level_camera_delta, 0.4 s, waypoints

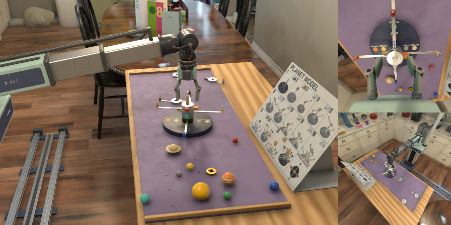R 59 689 1430, 0 100 0, 99 0 -11, 62. Camera 819, -1 47 88, 100 2 0

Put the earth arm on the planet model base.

R490484649500510500500
